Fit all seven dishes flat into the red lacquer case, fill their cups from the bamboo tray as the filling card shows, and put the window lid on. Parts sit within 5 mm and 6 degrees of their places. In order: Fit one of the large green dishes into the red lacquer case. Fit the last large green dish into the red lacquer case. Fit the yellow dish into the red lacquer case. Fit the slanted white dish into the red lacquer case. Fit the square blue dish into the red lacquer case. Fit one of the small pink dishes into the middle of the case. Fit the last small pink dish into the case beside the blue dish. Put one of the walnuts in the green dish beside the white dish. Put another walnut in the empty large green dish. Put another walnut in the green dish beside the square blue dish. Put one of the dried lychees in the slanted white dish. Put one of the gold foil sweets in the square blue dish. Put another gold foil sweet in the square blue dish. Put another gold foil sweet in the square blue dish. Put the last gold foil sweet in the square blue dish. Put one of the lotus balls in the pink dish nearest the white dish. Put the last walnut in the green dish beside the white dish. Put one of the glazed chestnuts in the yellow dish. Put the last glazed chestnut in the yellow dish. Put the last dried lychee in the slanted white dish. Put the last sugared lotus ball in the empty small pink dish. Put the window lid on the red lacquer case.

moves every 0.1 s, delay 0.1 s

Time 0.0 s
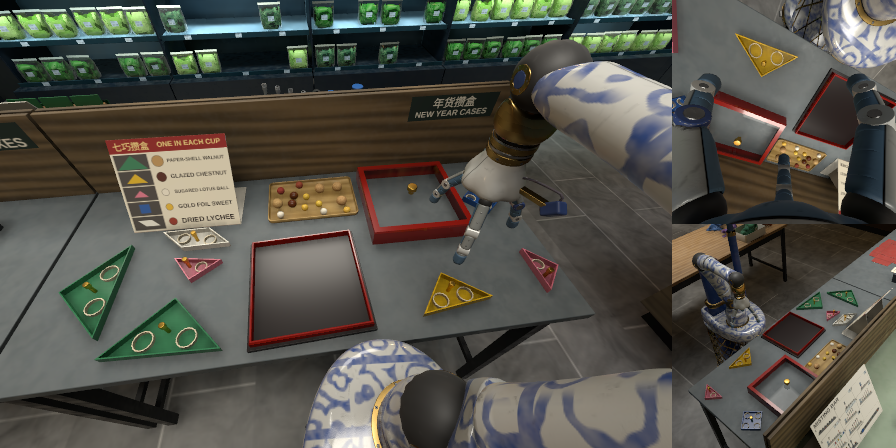C549 R556596332500600500400500494142t500418647i571541647m429541647e563537252

hold
R500497500
R500490500e500491500
R500482500e500482500
R500475500e500477500
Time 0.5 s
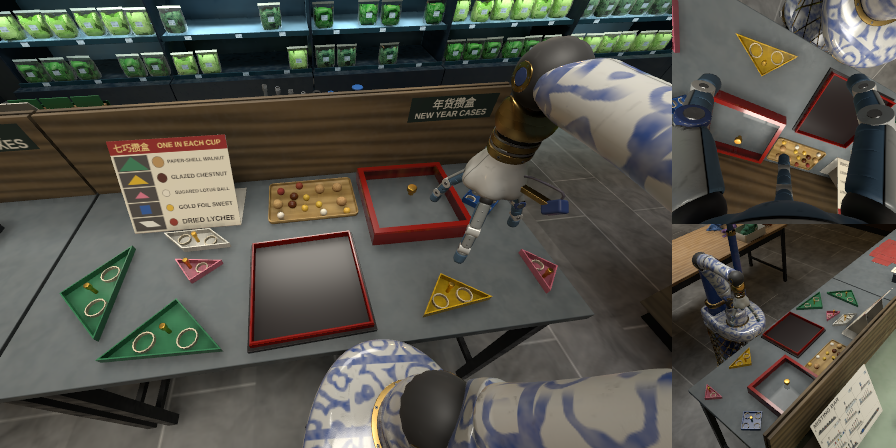C549 R556595332500600500400500494142t500418647i571541647m429541647e563537252

R500474500e499478500
R500476500e499479500
R500480500e500479500
R500487500e501480500
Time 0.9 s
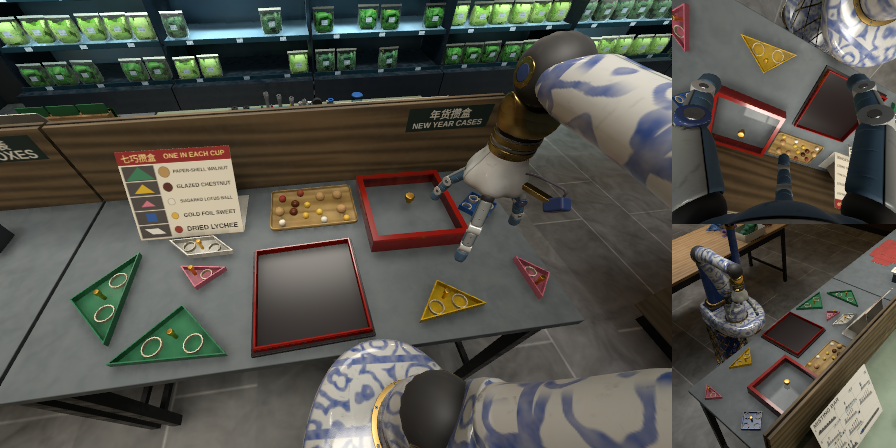C549 R556594332500600500400500494142t500418647i571541647m429541647e562537252

R500494500
hold
hold
hold
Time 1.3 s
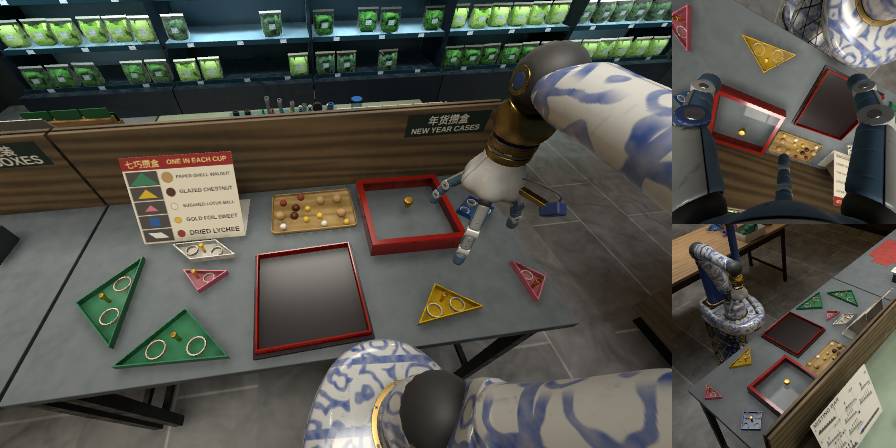C549 R556596332500600500400500494142t500418647i571541647m429541647e563537252

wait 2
R499499500500501500500
R497498500501504499500e493497497
R495497499502507499500e487496494
R492497499503509499500e482495492
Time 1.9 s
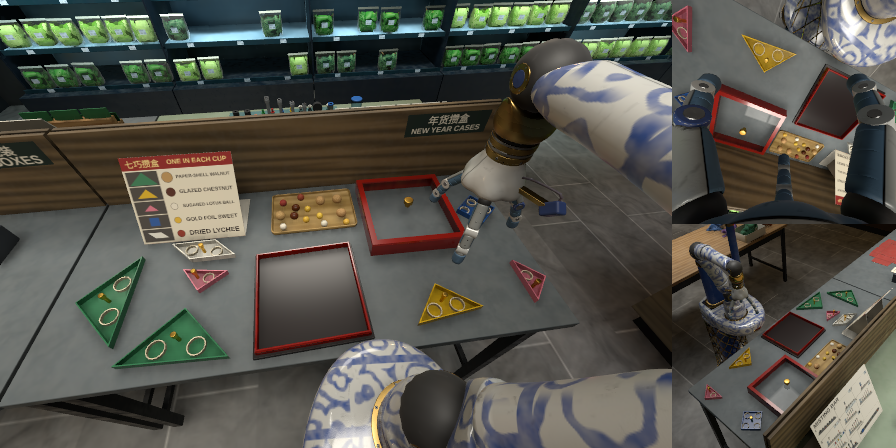C549 R555596332500600501400500498142t500418647i571541647m429541647e560537250

R490499500503512499500e477494493
R488501501503515499500e473493495
R487505502502516498500e470493498
R487509504502517499500e470494502
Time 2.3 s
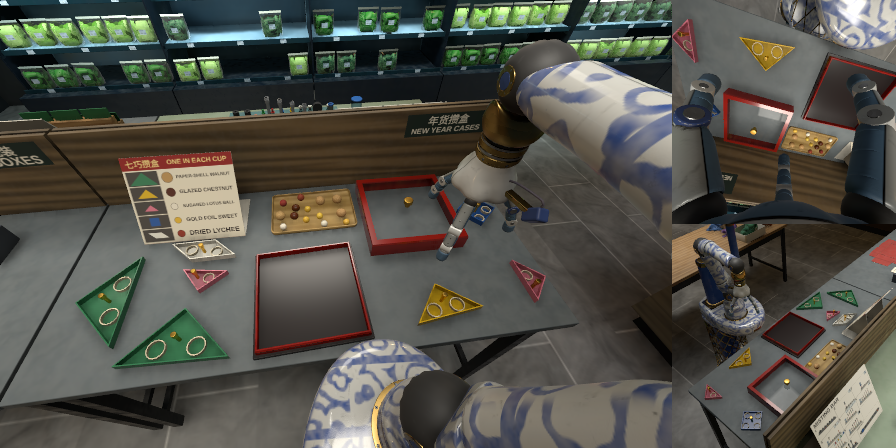C549 R551596333503600505401502517142t500418647i571541647m429541647e549534248

R488513506501518500500e471494506
R490517507500519501500e473495510
R491520507499519501500e476496513
R493522507499518502500e480497515
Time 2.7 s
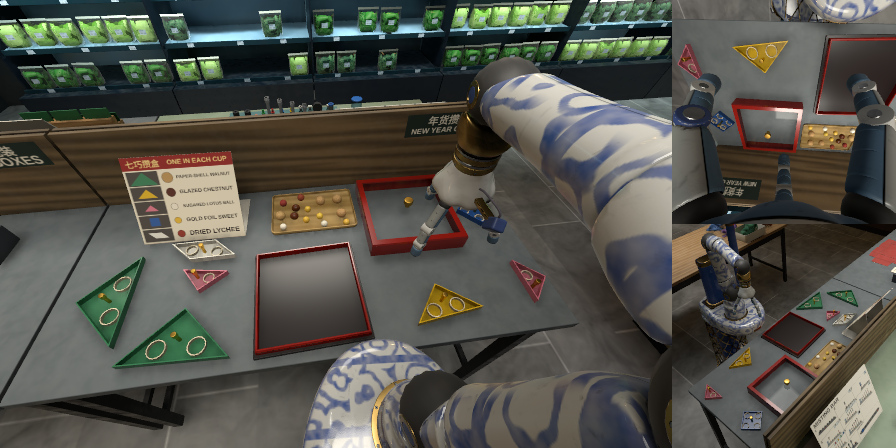C549 R547602335504600504409502542142t500418647i571541647m429541647e538532252

R494521507499516503500e485498515
R496520505498514503500e489499515
R498517504498512503500e493499513
R499513503499509502500e495499509
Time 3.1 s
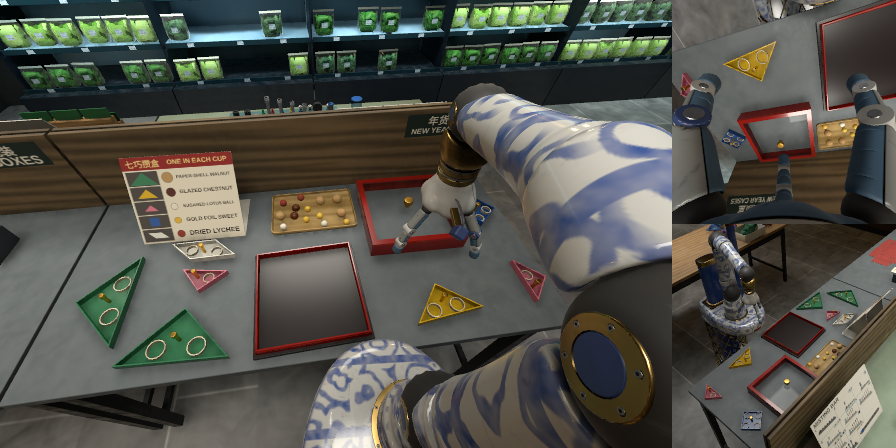C549 R544610337502600501421501561142t500418647i571541647m429541647e533531259

R499508502500506501500
R499504500500503501500
R500501500
hold
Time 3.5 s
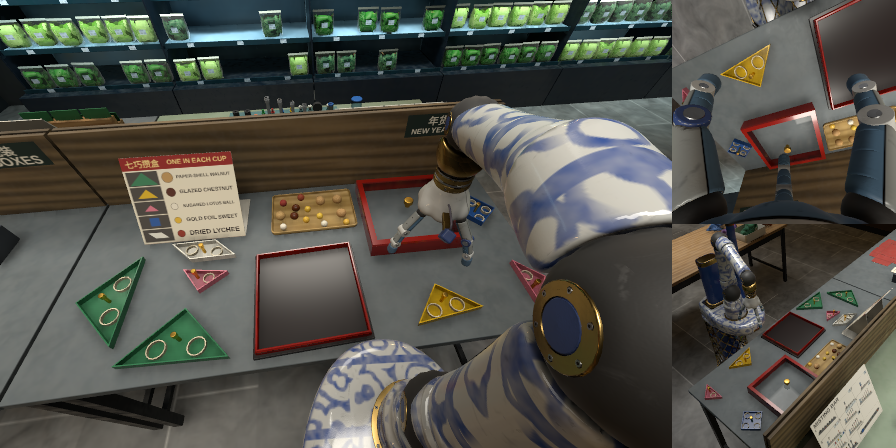C549 R544614338500600500426500568142t500418647i571541647m429541647e532531260

hold
R499500500
R492504500t500506500i495497500m505497500
R483509500t500512500i490494500m510494500
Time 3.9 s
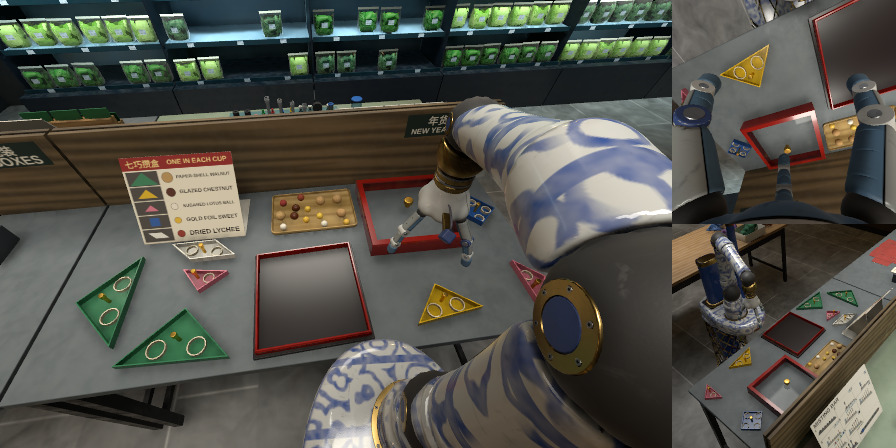C549 R543614338500600500426500567142t500420647i569540647m431540647e532531260

R470517501t500511500i490494500m510494500
R459523501t500509499i491495499m509495499
R450528501t500506500i491495500m509495500
R446531501t500505500i490495500m510495500
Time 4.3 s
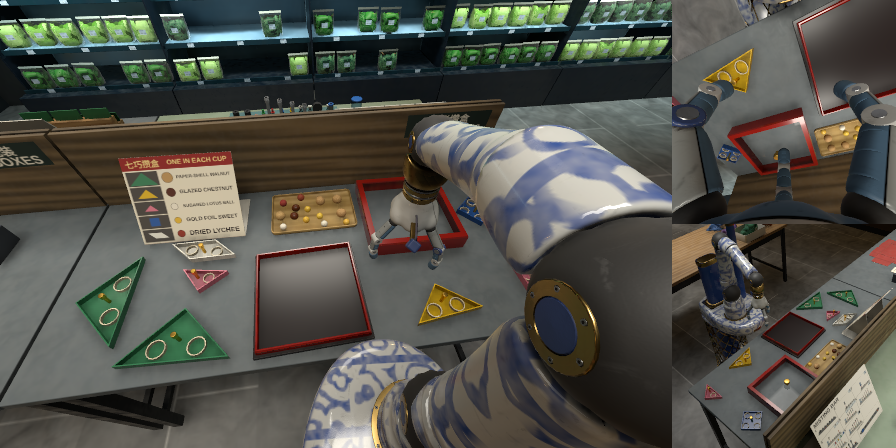C549 R527623338500600500426500567115t500433647i556533647m444533647e532531263

R442533500500501501500t500506500i490494500m510494500
R442533501t500507500i490494500m510494500
R442533501t500508500i490494500m510494500
R444532501t500508500i490494500m510494500
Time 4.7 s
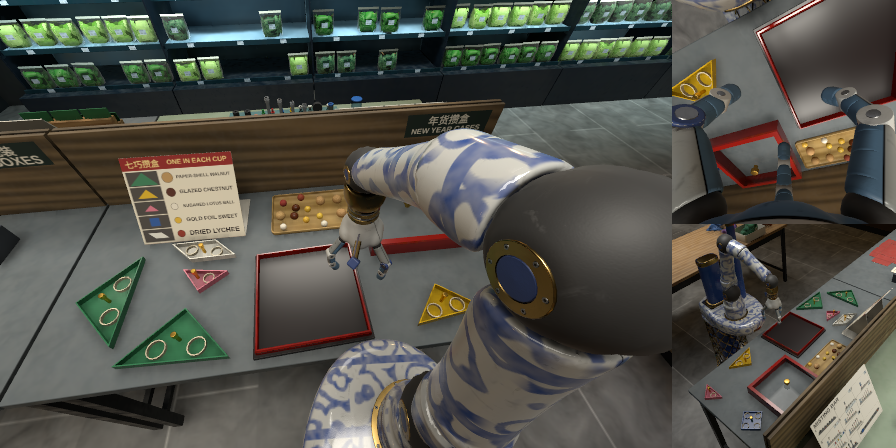C549 R504637339501600499427501568091t500441647i544526647m456526647e529532275

R447530500501500501500t500508500i490494500m510494500
R452527500501501501500t500508500i490494500m510494500
R464520501t500508500i489494500m511494500
R476513501t500511500i489494500m511494500
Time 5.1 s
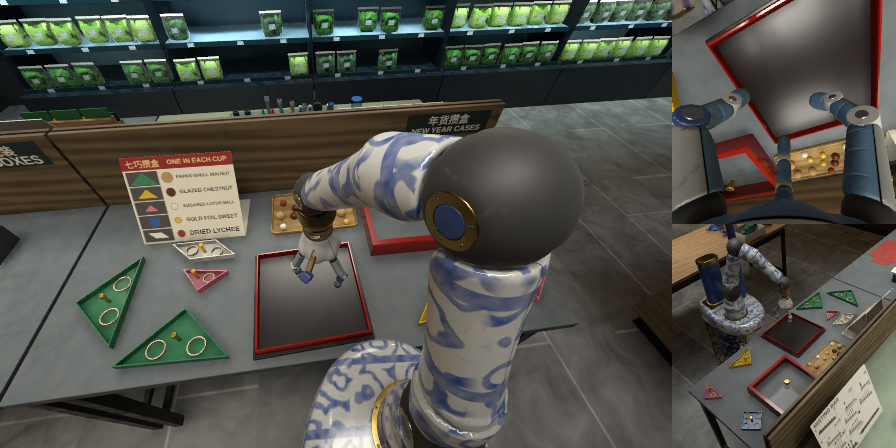C549 R484648338501600500428501569066t500452647i533519647m468519647e523536288

R488506500t500512500i489494500m511494500
R496502500t500512500i490494500m510494500
Rt500512500i495497500m505497500
Rt500512500i496498500m504498500
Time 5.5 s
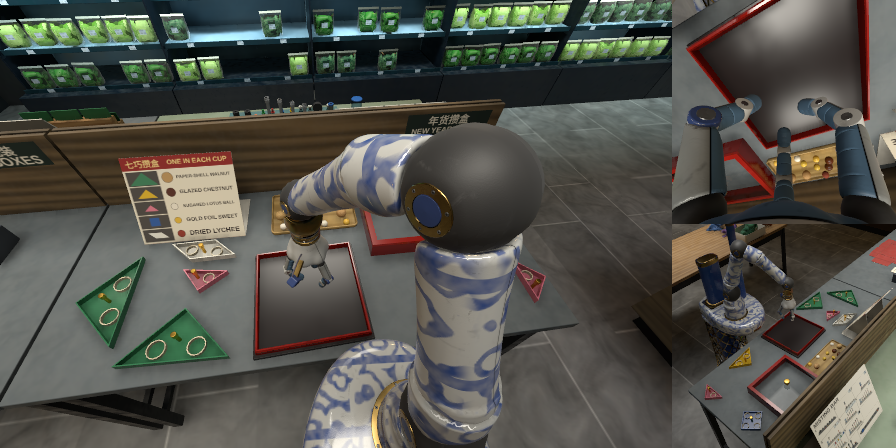C549 R481650339500600500428500569038t500466647i521512647m479512647e521536290

Rt500509500
Rt500506498i489494496m511494496
Rt500502500i499499500m501499500
Rt500504499i496497498m504497498 B499503501
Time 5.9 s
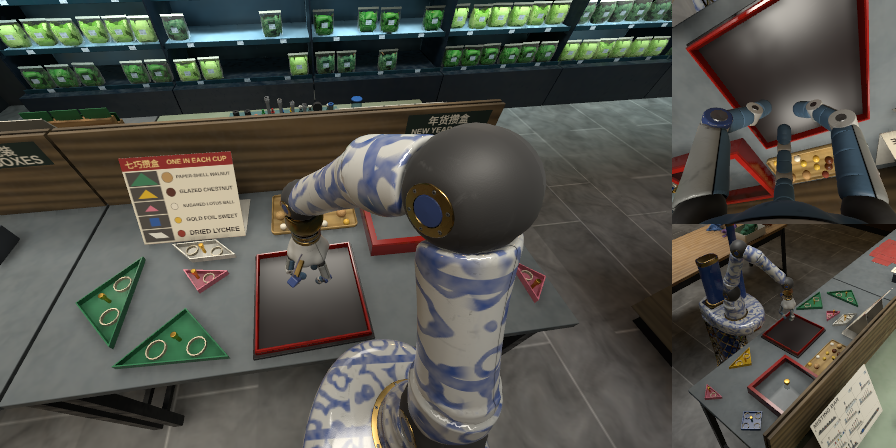C549 R481650339500600500428500569022t500476646i515509645m485509645e521536290

Rt500511496i490494494m510494494 B497508502
Rt500502501i503502501m497502501 B495515503
Rt500498502 B494521504
R499500500 B492526506
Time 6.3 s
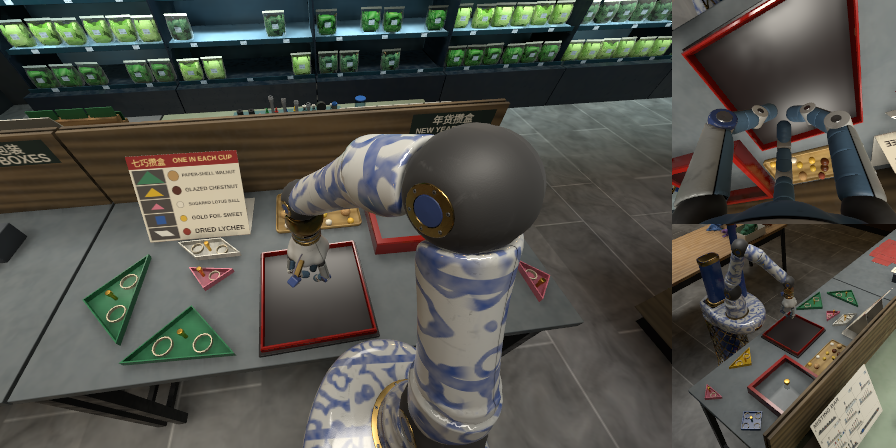C549 R481650339500600500428500569020t500480646i515509645m485509645e521536290

B490531507
B489535508
B488539509
B487540509
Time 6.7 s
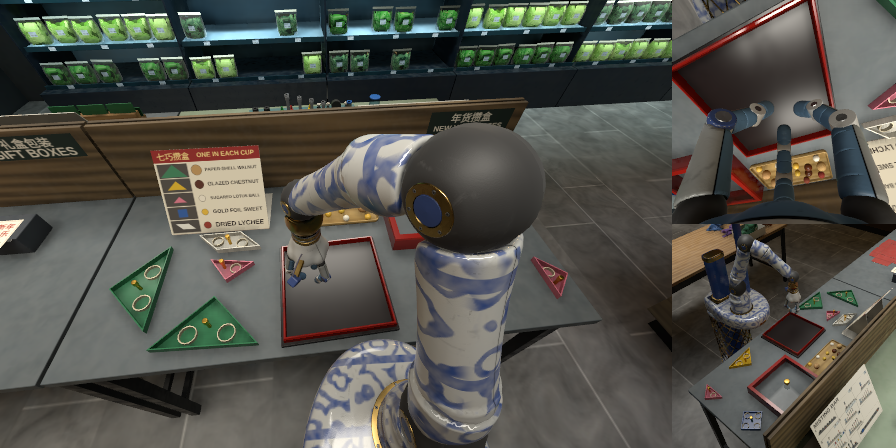C549 R481650339500600500428500569027t500478647i518511647m482511647e521536290

B486542509
B486543510
B486543510
B486541509
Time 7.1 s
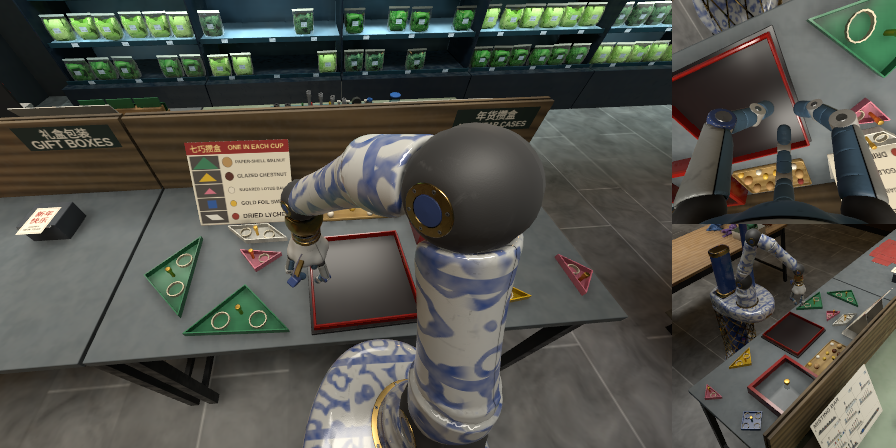C549 R481650339500600500428500569027t500478647i518511647m482511647e522536290

B487539509
B489536508
B490532507
B491528506
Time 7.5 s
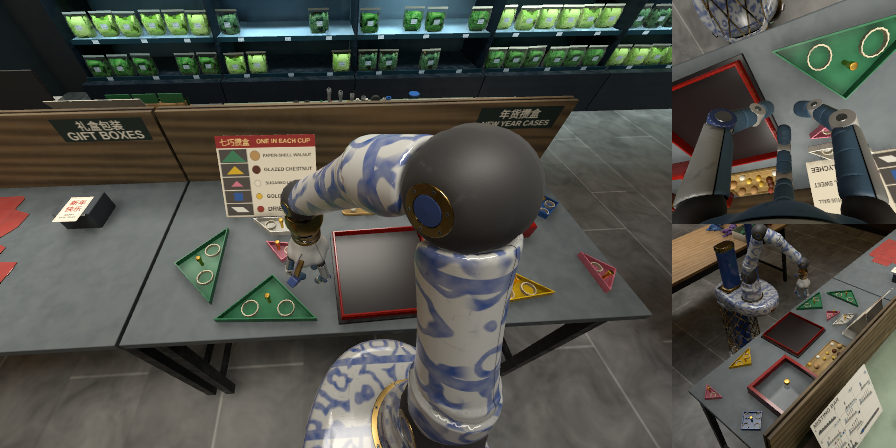C549 R481650339500600500428500569027t500478647i518511647m482511647e522536289

B493522505
B495516504
B497509502
hold
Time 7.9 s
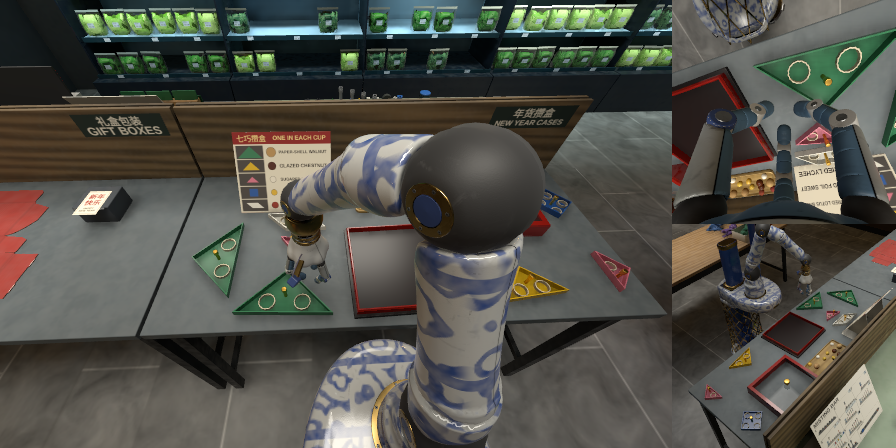C549 R481650339500600500428500569027t500478647i518511647m482511647e522536290

hold
hold
hold
R493504501500501500500
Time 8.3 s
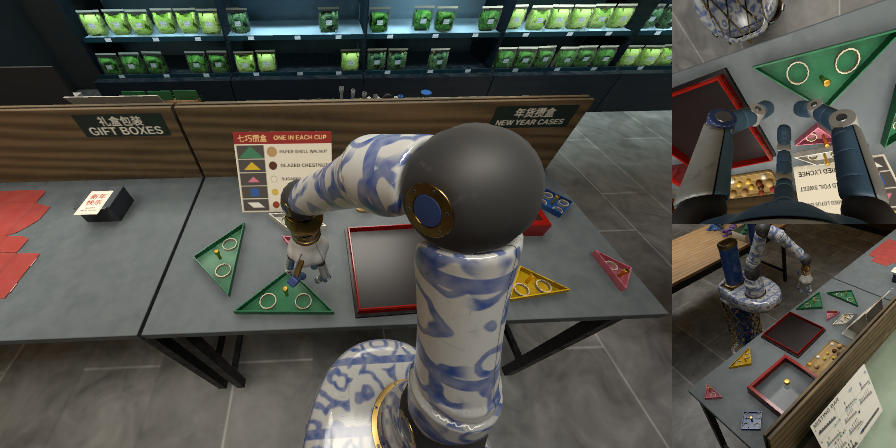C549 R481650339500600500428500569027t500478647i518511647m482511647e521536290

R485509503
R473517507500502500500
R464523509500504500500
R461529509500504500500
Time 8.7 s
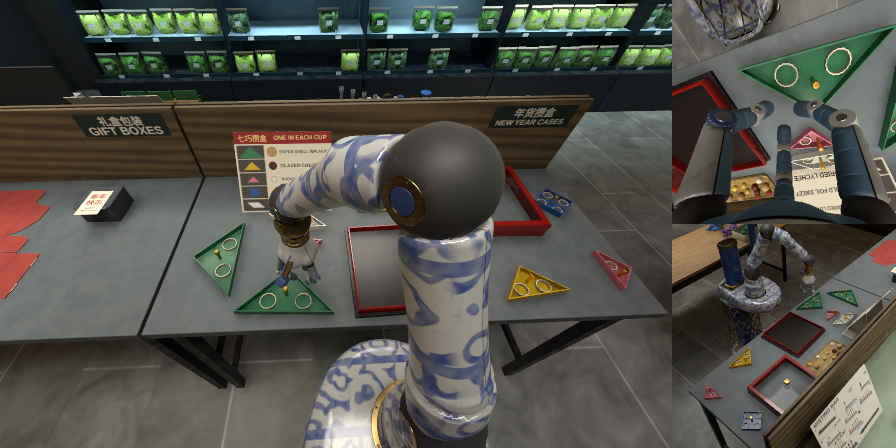C549 R471656341501600500430501572027t500478647i518511647m482511647e515541298

R465531508501503501500
R476528505501502501500
R489521502
R497511500
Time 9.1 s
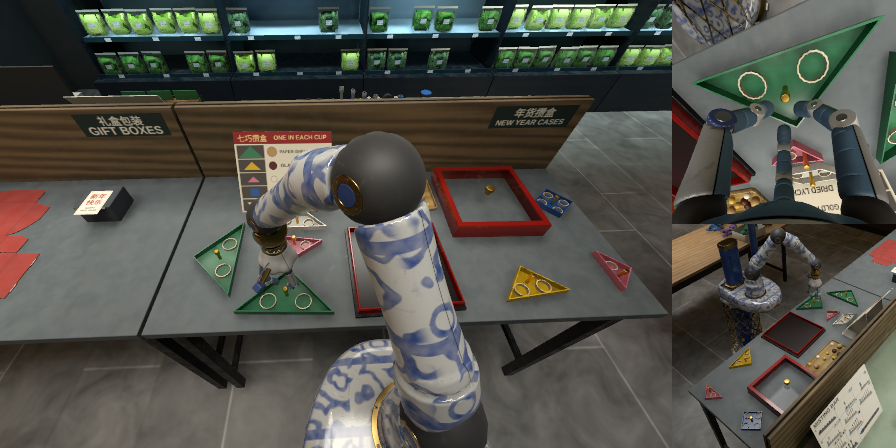C549 R461668343501600500432501574027t500478647i518511647m482511647e506548306

hold
hold
hold
hold
R501505499500501500500
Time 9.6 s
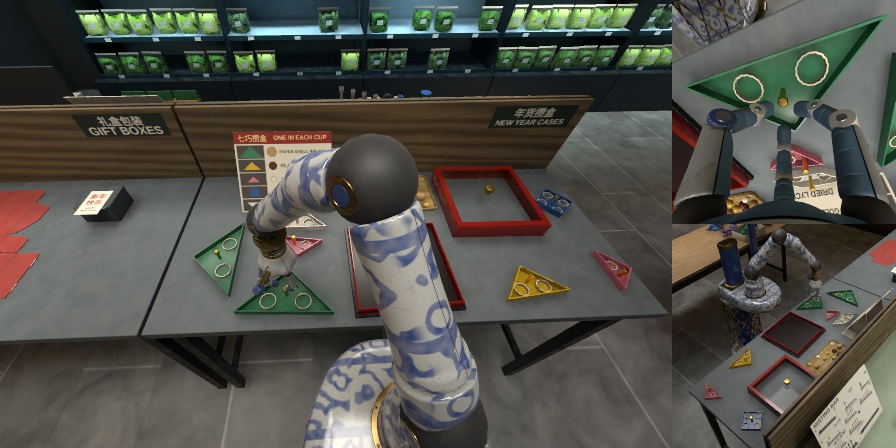C549 R461669343500600500432500574027t500478647i518511647m482511647e506549307

R501510498
R500514498
R500515498
R500514498
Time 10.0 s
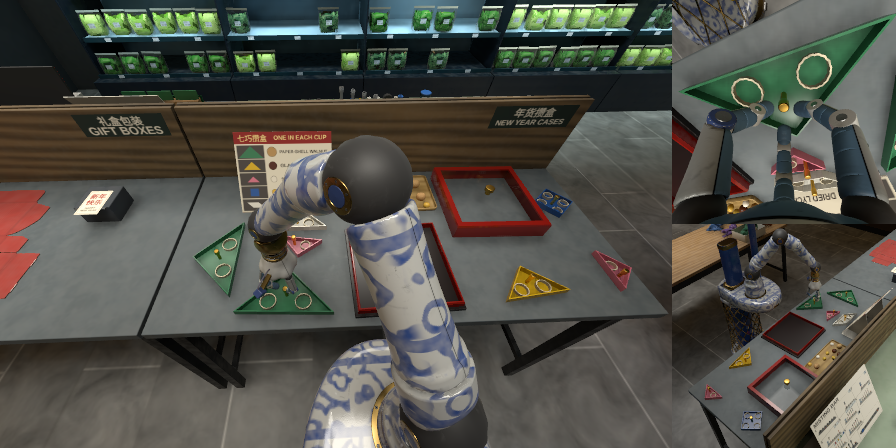C549 R461673343500600500433500574027t500478647i518511647m482511647e504551309

R500510499
R500506500
hold
hold
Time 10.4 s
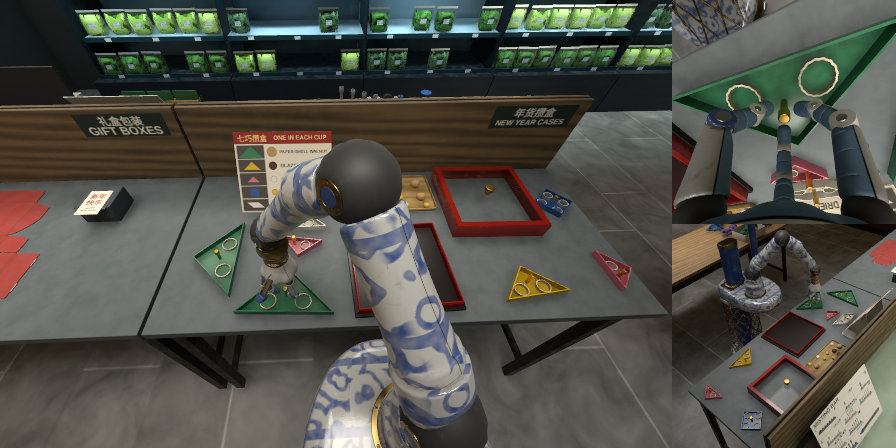C549 R461677342500600500433500574027t500478647i518511647m482511647e503552310

hold
Rt500506500i496497500m504497500
hold
Rt500506500i495497500m505497500
Rt500506500i495497500m505497500
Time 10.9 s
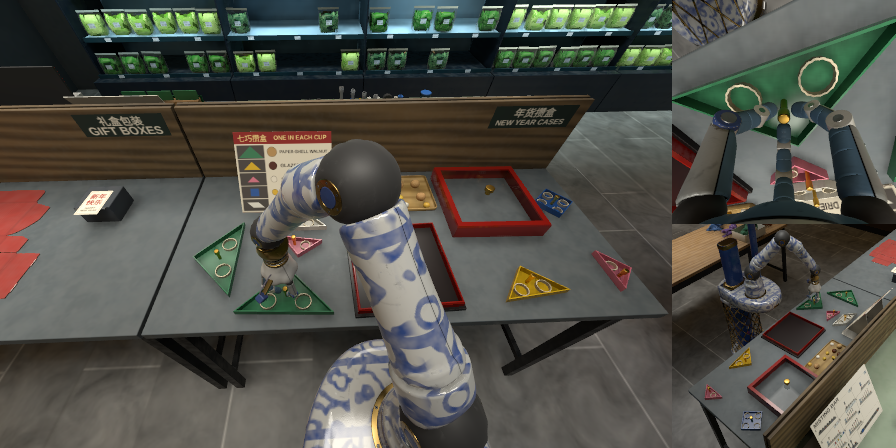C549 R461677342500600500433500574017t500484647i515508647m485508647e503552310

Ri495498500m505498500
Rt500503498i496498498m504498498
Rt500508495i490494494m509495494
Rt500509494i489493492m510494493
R501495500t500510495i488493492m511494493
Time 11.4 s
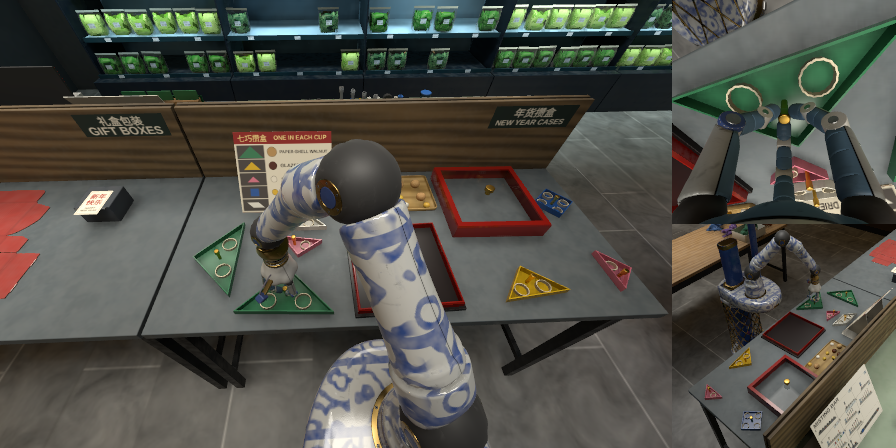C549 R461677342500600500433500574010t500487646i512507646m489506646e503552310

R501488500t500510495i487492492m512493493
R500477500
R500466500
R507460502500505500500t500512494i485490491m514492492
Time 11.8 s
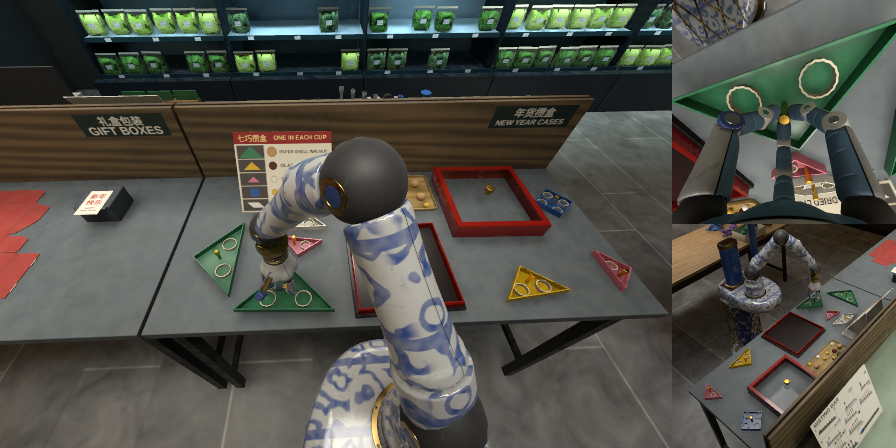C549 R461670342500600500433500574009t500487646i511507646m490506645e506548306

R519462506500512500500t500514493i483489489m516491490
R532473512499521500500t500516492i481488487m517490489
R545487517499530500500
R553497520499535500500
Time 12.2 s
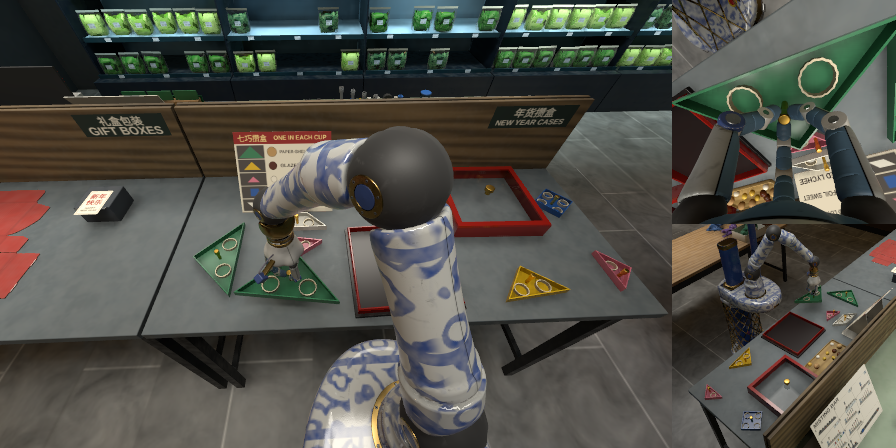C549 R471657346500600500451500587008t500488646i512506646m490506645e514542300

R555500520500536499500
R556500520500537499500
R556500520500537499500
R556499521500537500500
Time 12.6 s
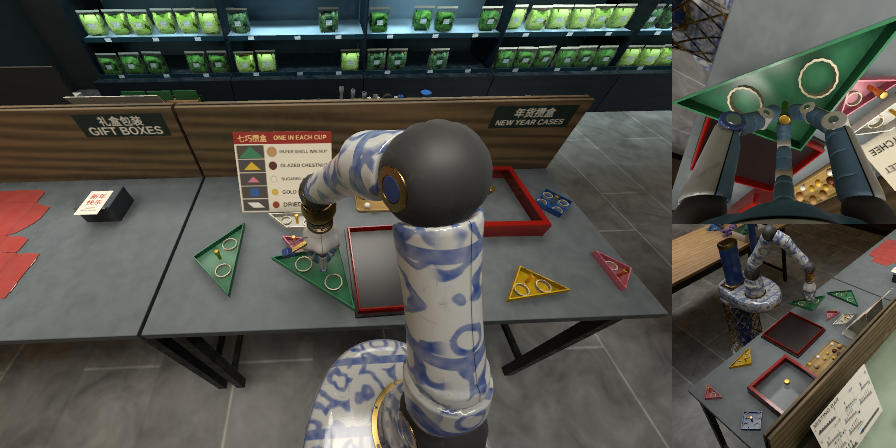C549 R493657354500600500502500600008t500488646i511506646m490506645e521541300

R555499520500536499500
R552499519500535499500
R548500517500532499500
R539500514500526499500
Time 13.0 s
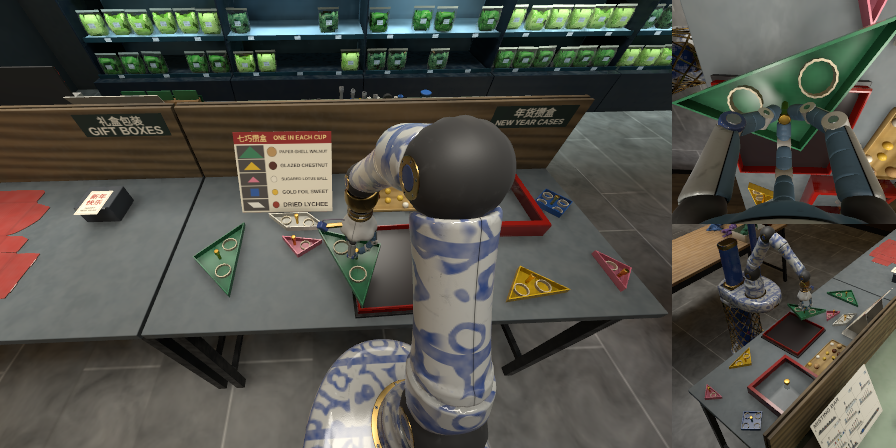C549 R515657362500600499551501586008t500488646i511506646m490506645e525542303

R527500510500517499500
R515499506501510500500
R507499502
hold
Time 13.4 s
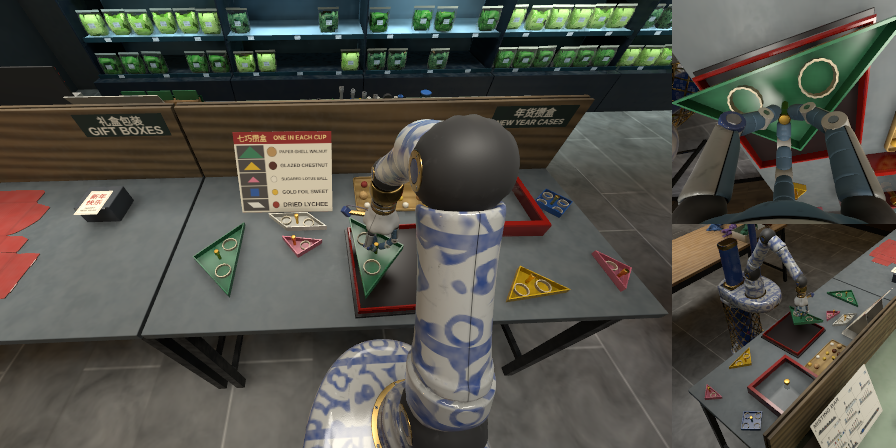C549 R525657366500600499569500572008t500488646i511506646m490506645e527542304

R500499500500500499500
hold
hold
hold
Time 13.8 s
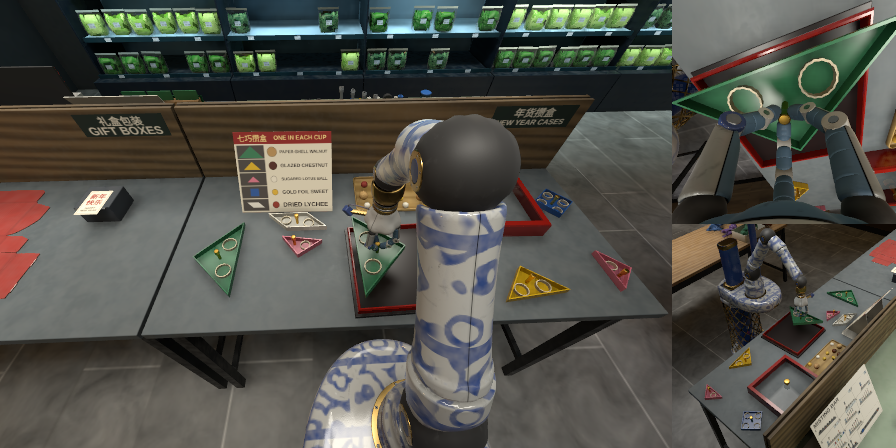C549 R526657366501600499569500572008t500488646i511506646m490506645e527542304

R499508499500500502500
R498517498499501504500
R499522497499502506500
R500520497500501505500
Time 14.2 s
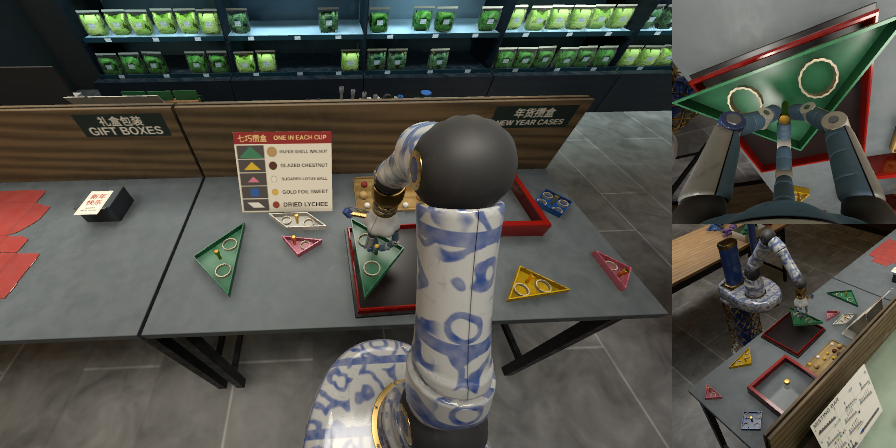C549 R525662366497600499570503572008t500488646i511506646m490506645e528544308

R500513497500501503500
hold
hold
Rt500515491i481487486m516491490
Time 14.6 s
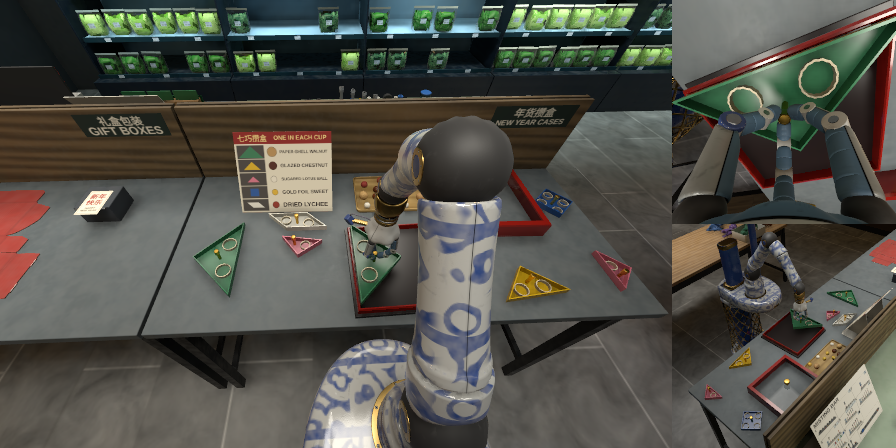C549 R525667365494600499571506571008t500488646i511506646m490506645e529545309

hold
hold
R500500500500500501500
R501502500
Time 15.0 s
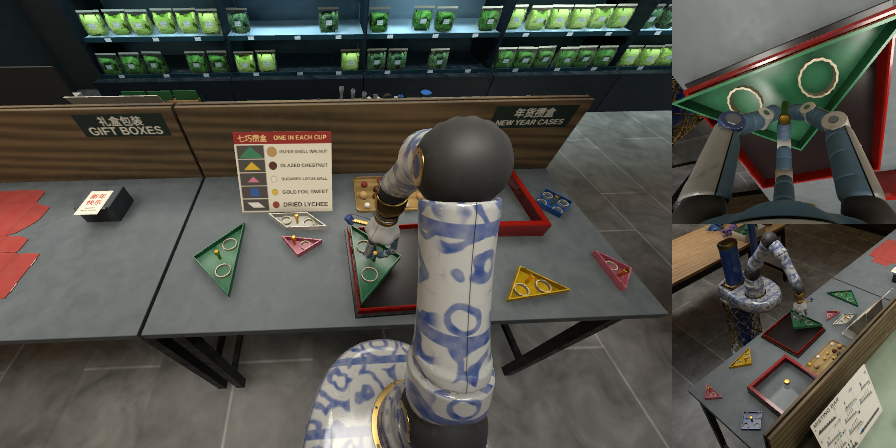C549 R525667365493600499571506571008t500488646i511506646m490506645e529545309

R501504500500500501500
R500505500
R500504500
R500504500
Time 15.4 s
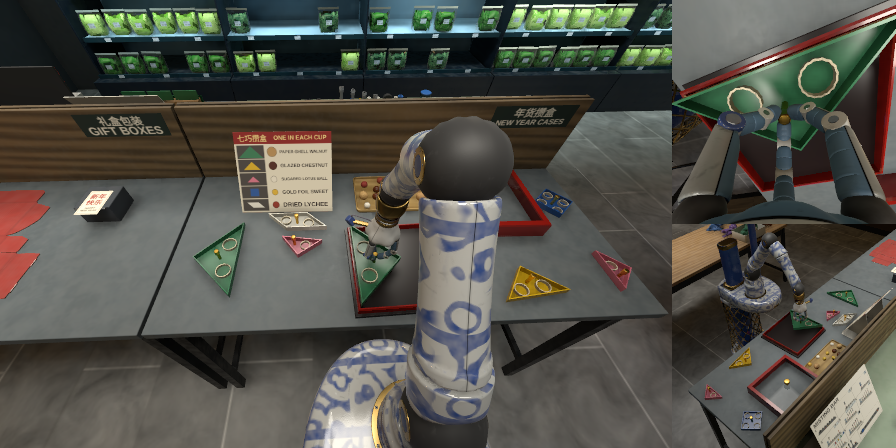C549 R525669365492600499571506571008t500488646i512506646m490506645e530546311

R500504500
R500505500
R500505500
R500505500
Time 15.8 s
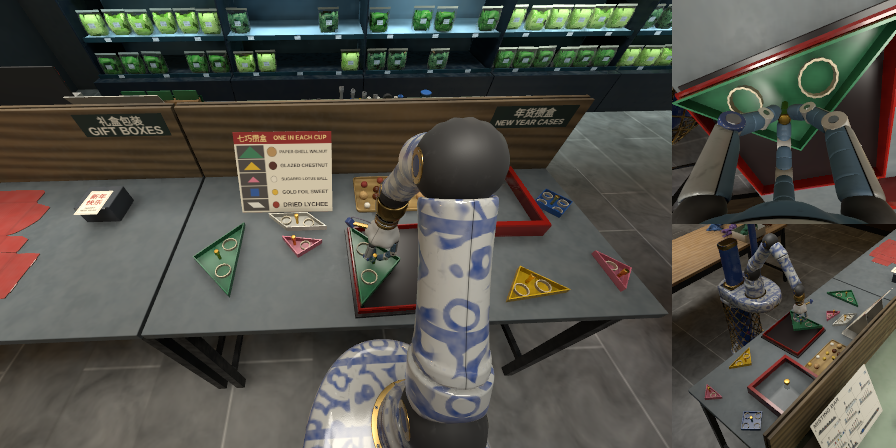C549 R525671365492600499571506571008t500488646i511506646m490506645e530547312

R500504499
R500504499
R500504500
R500504500
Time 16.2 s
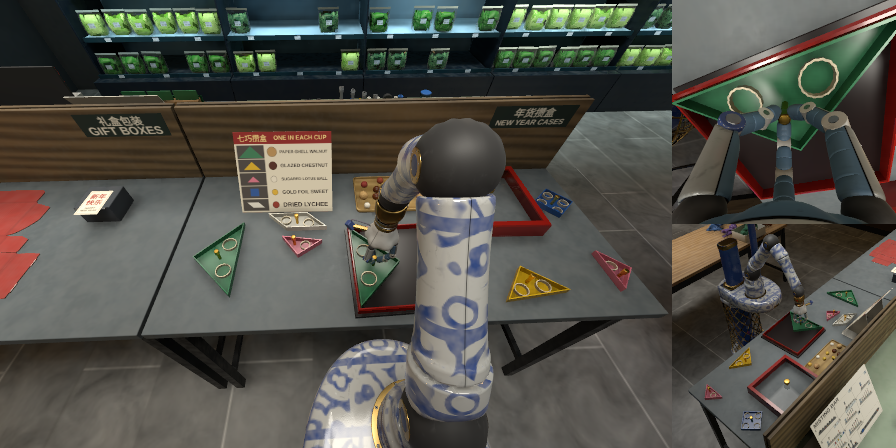C549 R525673365492600499571506571008t500488646i511506646m490506645e530548314

R500503500
hold
R500500500
hold
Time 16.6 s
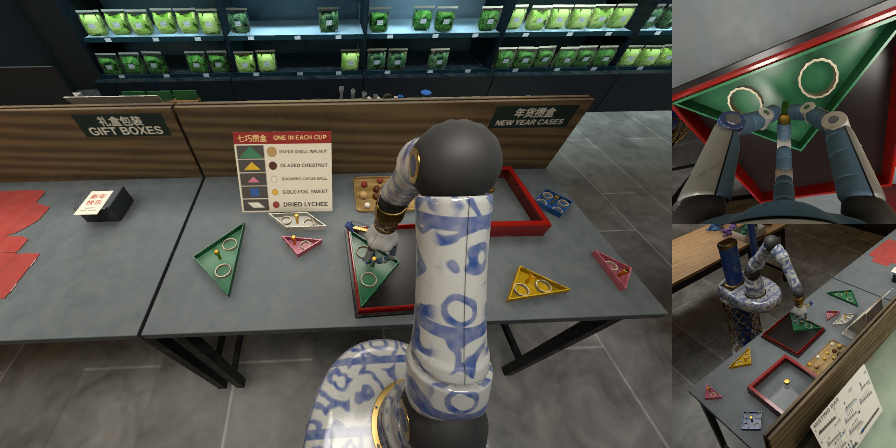C549 R525674365492600499571506571009t500488646i512506646m490506645e530549314

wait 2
Rt500508496i490493494m508495496
R500499500t500501500i499500500m501500500
Rt500499500i501500500m499500500
R500497500t500499500i501501500m499501500
R500490500t500498499i501501499m498501499
R497482500500498500500t500498499i502501499
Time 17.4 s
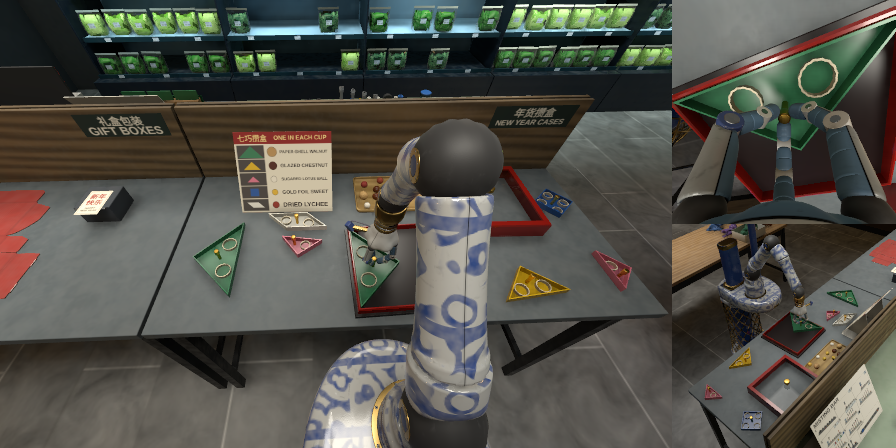C549 R525673365492600499571506571013t500485646i513508646m488507646e530548313

R484475500500490500500t500494500i505503500m495503500
R468474500500481499500t500494501m494503501
R452482501500472498500
R440492501500465498500i502501501m497502501
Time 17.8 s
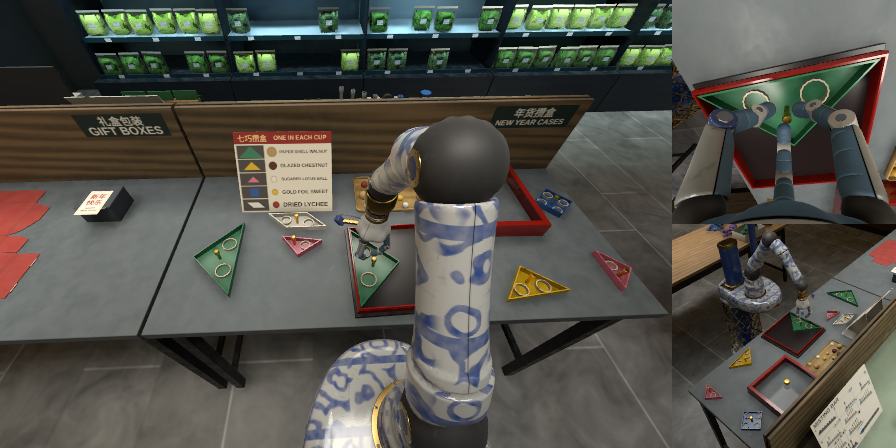C549 R513663365494600497551505586025t500479647i518510646m483510646e525545308

R434498502500462498500t500499500
R432499501501461498500
R432498501502461499500
R433498501502461499500
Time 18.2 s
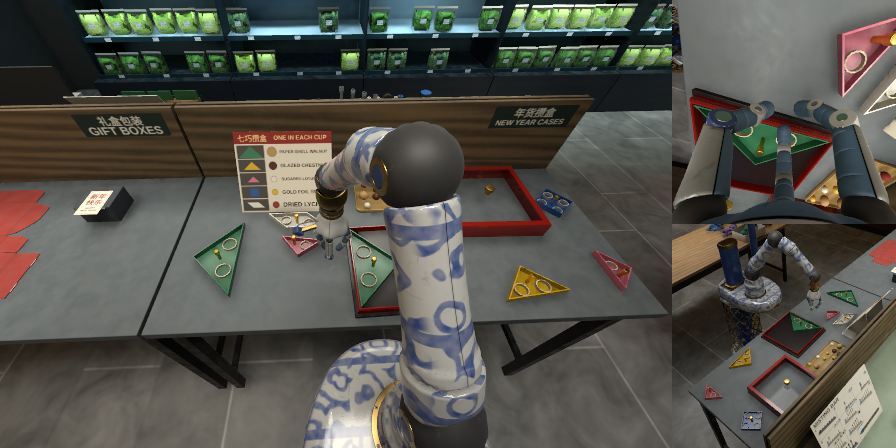C549 R486662366499600497498503600027t500478647i519511647m481511646e515549311

R434498501502461499500
R433499501502461499500
R432499500502461500500
R434499500502461500500
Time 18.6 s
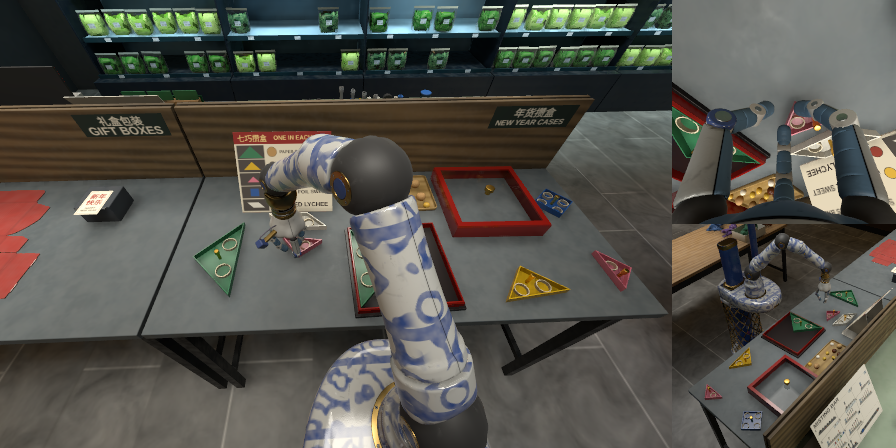C549 R459662366502600499445502584027t500478647i519511647m481511646e504556315

R438498500503463500500
R446499501503468501500
R459499500502476501500
R473500500501484501500
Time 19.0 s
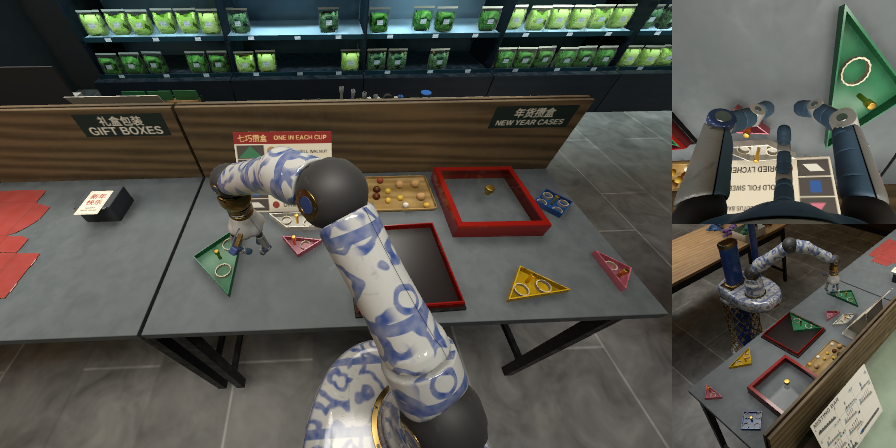C549 R436661366502600503413500550027t500478647i519511647m481511646e493566318

R486499500501492501500
hold
hold
R501500501500500500500
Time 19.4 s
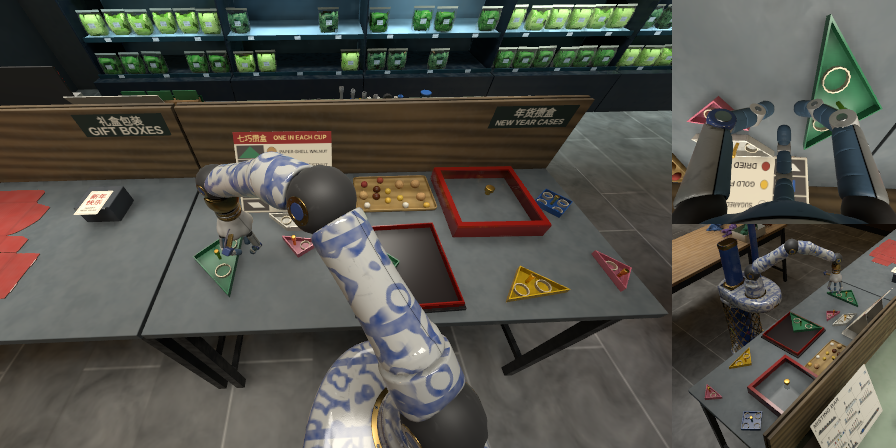C549 R432661366501600504410499544027t500478647i519511647m481511646e492567319

hold
hold
B501501500
B506505499
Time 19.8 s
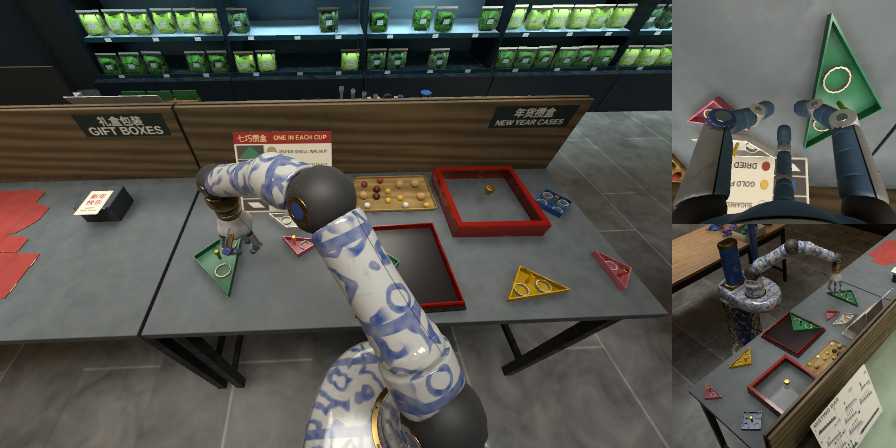C549 R432661367501600503410499544027t500478647i519511647m481511646e492568319

R500500500 B514511498
B520515497
B519514497
B511509498
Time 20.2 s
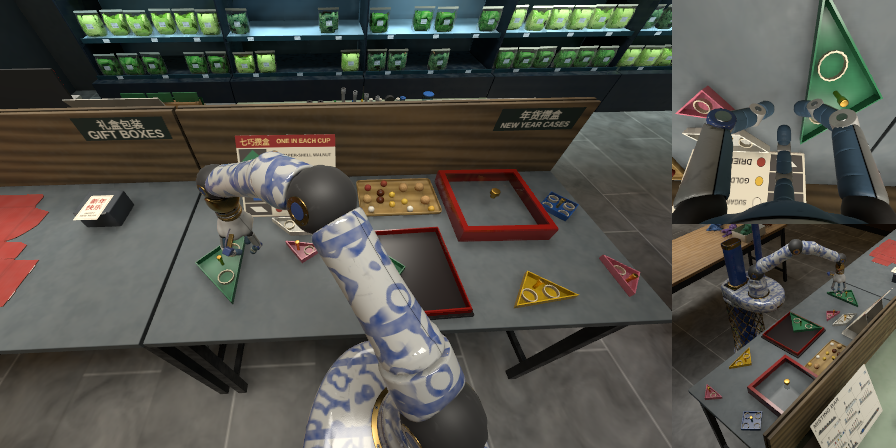C549 R433661366501600503410500544027t500478647i519511647m481511646e492568318

hold
hold
hold
hold
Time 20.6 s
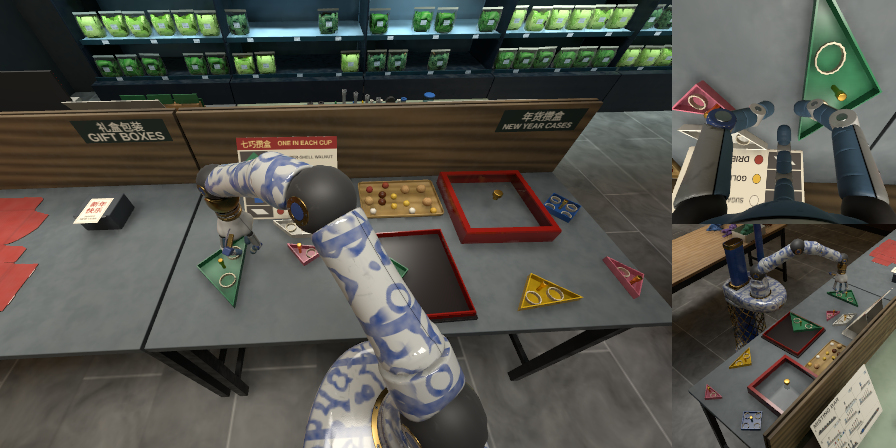C549 R432661366501600503410499544027t500478647i519511647m481511646e492568319

hold
hold
hold
R495500500500496500500
